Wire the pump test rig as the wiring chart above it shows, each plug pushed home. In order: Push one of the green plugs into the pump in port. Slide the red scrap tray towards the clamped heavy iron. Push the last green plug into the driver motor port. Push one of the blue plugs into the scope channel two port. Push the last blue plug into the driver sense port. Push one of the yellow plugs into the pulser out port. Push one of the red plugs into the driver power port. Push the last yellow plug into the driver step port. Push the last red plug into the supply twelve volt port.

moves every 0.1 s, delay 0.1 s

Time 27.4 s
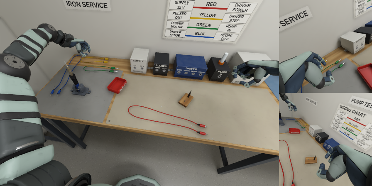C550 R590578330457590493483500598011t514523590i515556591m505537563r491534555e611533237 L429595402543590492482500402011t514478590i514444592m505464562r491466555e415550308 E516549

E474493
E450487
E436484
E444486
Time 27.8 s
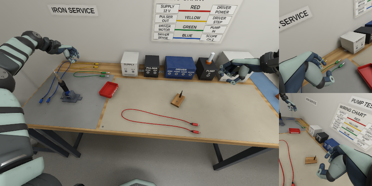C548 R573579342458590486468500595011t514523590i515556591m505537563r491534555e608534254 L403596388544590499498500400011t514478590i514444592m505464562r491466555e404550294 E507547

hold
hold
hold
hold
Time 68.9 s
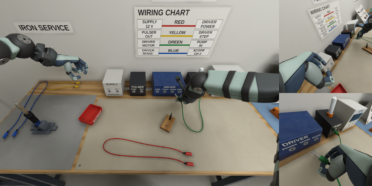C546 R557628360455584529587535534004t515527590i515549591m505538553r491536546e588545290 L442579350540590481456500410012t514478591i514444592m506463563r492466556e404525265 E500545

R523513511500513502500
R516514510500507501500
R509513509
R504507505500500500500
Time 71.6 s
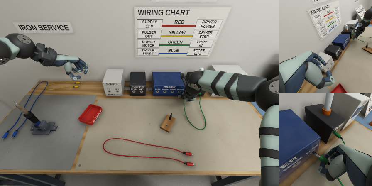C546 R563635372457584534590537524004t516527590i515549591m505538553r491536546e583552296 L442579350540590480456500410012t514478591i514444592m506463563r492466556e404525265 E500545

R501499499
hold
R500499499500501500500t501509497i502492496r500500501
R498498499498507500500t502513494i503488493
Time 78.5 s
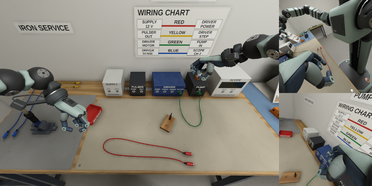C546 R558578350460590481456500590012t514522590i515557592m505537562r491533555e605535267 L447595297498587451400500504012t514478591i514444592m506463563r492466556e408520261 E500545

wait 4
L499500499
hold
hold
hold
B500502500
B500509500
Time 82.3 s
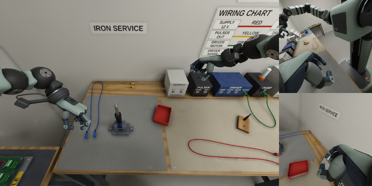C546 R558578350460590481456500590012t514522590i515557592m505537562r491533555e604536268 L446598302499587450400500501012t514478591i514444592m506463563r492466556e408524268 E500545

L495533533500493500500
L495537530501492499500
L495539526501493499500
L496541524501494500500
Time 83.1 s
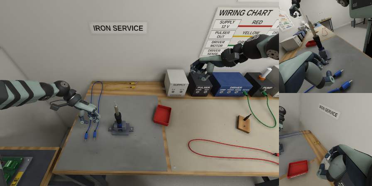C546 R558578350460590481456500590012t514522590i515557592m505537562r491533555e605535267 L444630324508586450401500484012t514478591i514444592m506463563r492466556e408548289 E500545

L499512504
hold
hold
hold
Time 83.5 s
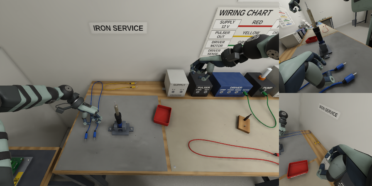C546 R558578350460590481456500590012t514522590i515557592m505537562r491533555e605535267 L443634326509587451401500483012t514478591i514444592m506463563r492466556e408550290 E500545

hold
hold
L501501495503503501500
L502503492506506501500
L503504490508509501500
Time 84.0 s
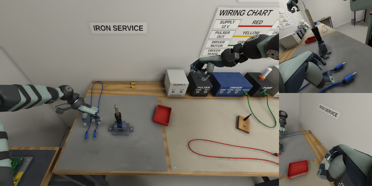C546 R558578350460590481456500590012t514522590i515557592m505537562r491533555e605535267 L444635325506589454401500487012t514478591i514444592m506463563r492466556e409548290 E500545

L503504490510511501500
L503504490511512501500
L502505490511512500500
L502506490510511500500
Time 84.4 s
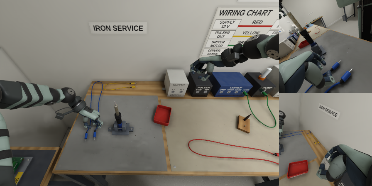C546 R558578350460590481456500590012t514522590i515557592m505537562r491533555e605535267 L444638321499595467400500504012t514478591i514444592m506463563r492466556e414543290 E500545

L502507491509509500500
L502509491506506499500
L501512491
L500512494
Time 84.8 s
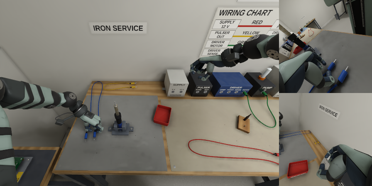C546 R558578350460590481456500590012t514522590i515557592m505537562r491533555e604535267 L445642318497597476401500513012t514478591i514444592m506463563r492466556e417541291 E500545

L500509496
L501505498
hold
hold
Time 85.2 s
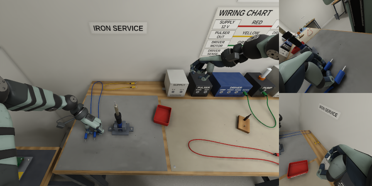C546 R558578350460590481456500590012t514522590i515557592m505537562r491533555e605536267 L445644318497597476401500513012t515478590i514444591m506463563r492466556e417542292 E500545

hold
Lt500497501i500503501
Lt500496501i501504501
Li501504501
Lt500496500i501505500
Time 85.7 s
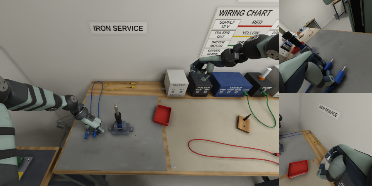C546 R558578350460590481456500590012t514522590i515557592m505537562r491533555e604536267 L445644318497597476401500513008t515476590i515447591m506463563r492466556e417542292 E500545

L499502498i500505500
Li500505500
Lt499502500i499500500
Lt500498499i501503498m500500499r500500499
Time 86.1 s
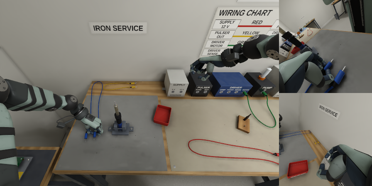C546 R558578350460590481456500590012t514522590i515557592m505537562r491533555e604536267 L445644318497597476401500513004t515474590i515451592m506463563r492466556e417542292 E500545

Lt500494498i501506497m500500497r500500497
Lt500492497i501507496
Lm500500497
Lt501491497i502508497m500500497r500500498
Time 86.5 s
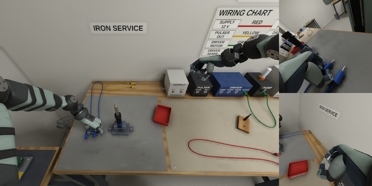C546 R558578350460590481456500590012t514522590i515557592m505537562r491533555e605535267 L445644318497597476401500513002t515473589i516453590m506463560r492466553e417542292 E500545

Lr500500498
Li501508497m500500497r500500498
Lr500500498
hold
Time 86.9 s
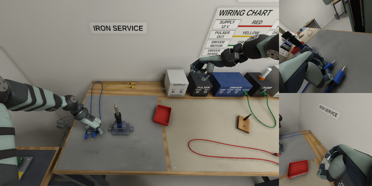C546 R558578350460590481456500590012t514522590i515557592m505537562r491533555e604535267 L445644318497597476401500513002t514472589i516453591m506463556r492466551e417542292 E500545

L500501498499500501500t502487494i502512493m500500498r500499498
L501500495497500501500t503486493i503512492m500500498r500499498
L503500493494500501500t503485493i503513492
L504500491491500501500m500499498r500499499
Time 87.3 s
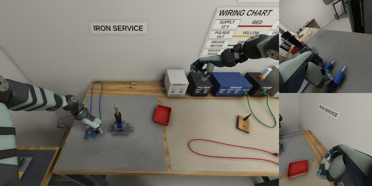C546 R558578350460590481456500590012t514522590i515557592m505537562r491533555e604535267 L446644316496596473401500513001t514472589i516454590m506463554r492465548e418543292 E500545

L504500490488500501500t502486494i502512493r500499499
L504501490485500502500t502488495i502511494r500499499
L504501490483500502500t502490496i502510495
L504501490482499503500t502488495i501511493
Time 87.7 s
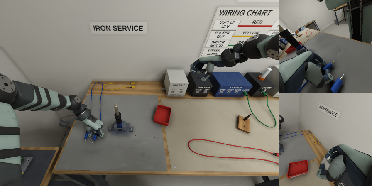C546 R558578350460590481456500590012t514522590i515557592m505537562r491533555e605535267 L448644313494590456401500513001t514472589i517453591m506462552r492464547e419547295 E500545

L503492491486497502500t502486494i502513492
L501476493493494501500t503485492i503514491
L500468493500490501500t503487494i502512493
L500473492504485502500t503492497i501508496
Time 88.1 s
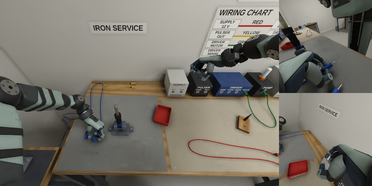C546 R558578350460590481456500590012t514522590i515557592m505537562r491533555e605535266 L449637309495582442400499507001t514471589i516453591m506462552r492464547e415544291 E500545

L500480491504483502500t502494498i501506497
L499485491504482502500e481481474
L498488490504482502500i501507496
L499489490505482503500
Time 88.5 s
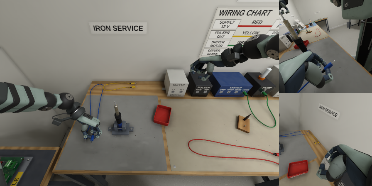C546 R558578350460590481456500590012t514522590i515557592m505537562r491533555e604535267 L449630306506585448402496482002t515472590i515453592m506462552r492464547e408535281 E500545

L500490489504483503500
L500492487504483504500
L499493486504482504500
L499493486504482504500
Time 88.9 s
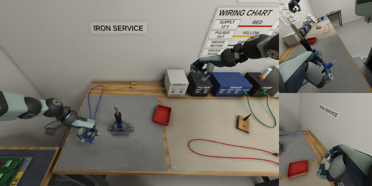C546 R558578350460590481456500590012t514522590i515557592m505537562r491533555e605535267 L449626302514588456410493458002t515472590i515453592m506462552r492464547e404527269 E500545

L500495485503485503500
L500497484502490503500
L500498487501494502500
hold
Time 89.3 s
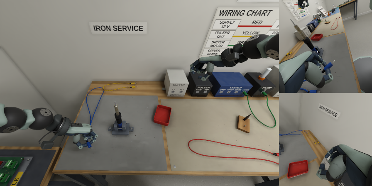C546 R558578350460590481456500590012t514522590i515557592m505537562r491533555e605536267 L449625296518591462420491441002t515472590i515453592m506462552r492464547e403523261 E500545

hold
hold
hold
hold
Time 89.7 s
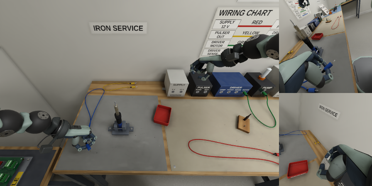C546 R558578350460590481456500590012t514522590i515557592m505537562r491533555e604535267 L449624295518591463420491440002t515472590i515453592m506462552r492464547e403523260 E500545

hold
B500498500
B500494500
B500490500
B500486500
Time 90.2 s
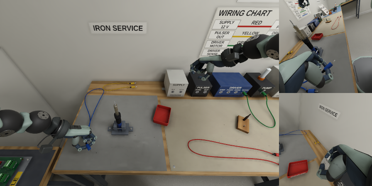C546 R558578350460590481456500590012t514522590i515557592m505537562r491533555e605535267 L450625295518591463420491440002t515472590i515453592m506462552r492464547e404523260 E500545

B500482500
B500478500
B500474500
B500471500
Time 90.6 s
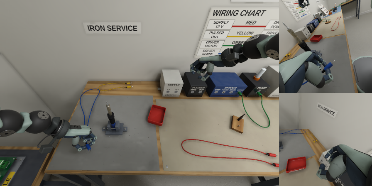C546 R558578350460590481456500590012t514522590i515557592m505537562r491533555e605535267 L449624295518591463420491440002t515472590i515453592m506462552r492464547e403523260 E500545

B500467500
B500464500
B500460500
B500457500
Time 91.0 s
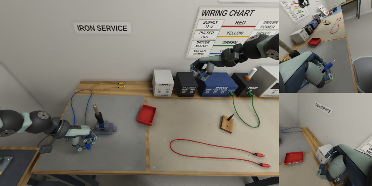C546 R558578350460590481456500590012t514522590i515557592m505537562r491533555e605535267 L449624295518591463420491440002t515472590i515453592m506462552r492464547e403523260 E500545

B500453501
B500450501
B500447500
B500445500
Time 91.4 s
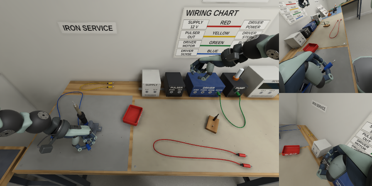C546 R558578350460590481456500590012t514522590i515557592m505537562r491533555e605535267 L449624295518591463420491440002t515472590i515453592m506462552r492464547e403523260 E500545

B501442500
B501439500
B500437500
B500435501
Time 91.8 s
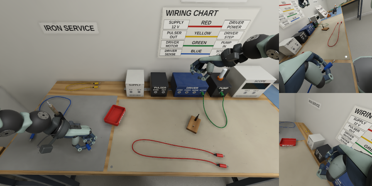C546 R558578350460590481456500590012t514522590i515557592m505537562r491533555e605535267 L449624295518591462420491440002t515472590i515453592m506462552r492464547e403523260 E500545

B500433501
B500431500
B500430500
B500428500
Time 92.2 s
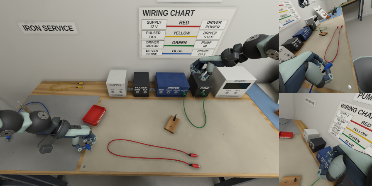C546 R558578350460590481456500590012t514522590i515557592m505537562r491533555e604536267 L449624295518591463420491440002t515472590i515453592m506462552r492464547e403523260 E500545

B500426501
B500426501
B500425500
B500424500
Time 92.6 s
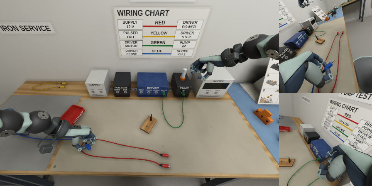C546 R558578350460590481456500590012t514522590i515557592m505537562r491533555e605535267 L449624295518591463420491440002t515472590i515453592m506462552r492464547e403523260 E500545

B501425500
B501424501
B500424501
B500424501
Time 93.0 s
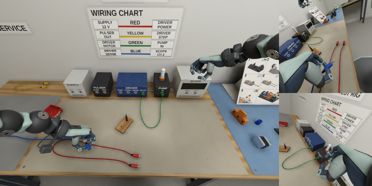C546 R558578350460590481456500590012t514522590i515557592m505537562r491533555e605535267 L449625295518591462420491440002t515472590i515453592m506462552r492464547e403523260 E500545

L501499498 B500426500
B500426500
B500427500
B500429500
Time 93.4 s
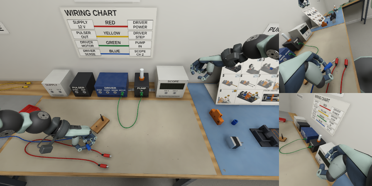C546 R558578350460590481456500590012t514522590i515557592m505537562r491533555e604536267 L449624295518591463420491440002t515472590i515453592m506462552r492464547e403523260 E500545

B500430500
B500431501
B500434501
B500435500
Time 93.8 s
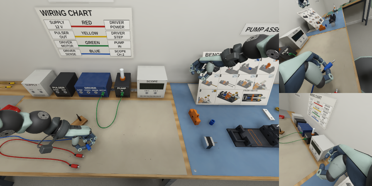C546 R558578350460590481456500590012t514522590i515557592m505537562r491533555e604535267 L449624295518591463420491440002t515472590i515453592m506462552r492464547e403523260 E500545

B500438500
B501440500
B501443501
Li502508495 B500445500
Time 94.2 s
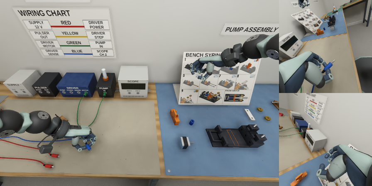C546 R558578350460590481456500590012t514522590i515557592m505537562r491533555e604536267 L449624295518591463420491440002t515472590i515453592m506462552r492464547e403523260 E500545

B500448500
B500451500
B500455501
B500459500
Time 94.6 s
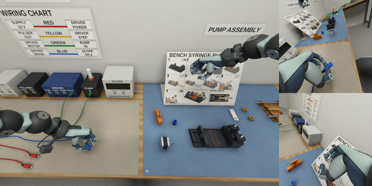C546 R558578350460590481456500590012t514522590i515557592m505537562r491533555e604536267 L449624295518591463420491440002t515472590i517453592m506462552r492464547e402523260 E500545

R498499499 B500461500
B500465500
B500468501
B500473500
